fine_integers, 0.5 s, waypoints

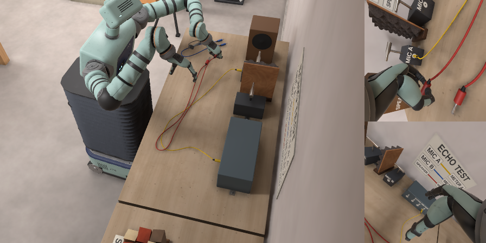R 523 -221 345, 0 0 -100, 100 0 0, 81, tips 13 -10 103, 18 89 104, 3 90 105. L 540 234 57, 3 38 -93, -96 25 7, 4, tips 15 -27 90, 15 -49 92, 6 -36 56. Base. Camera 895 -1194 1387, -23 57 -79, 94 34 -3
52333,-22102,34515,-22201,-22200,17,8060,1261,-1033,10330,1783,8897,10428,339,8961,10529,54000,23439,5658,-17281,22729,4180,354,1481,-2664,9011,1516,-4924,9163,575,-3632,5575,0,0,0

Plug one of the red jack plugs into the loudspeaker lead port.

52360,-22034,34512,-22207,-22204,24,8060,1258,-1031,10331,1785,8896,10429,337,8961,10529,55107,27360,7576,-12845,25136,3147,0,1477,-3328,8767,1616,-4260,8845,576,-3738,5255,-1,5,-1
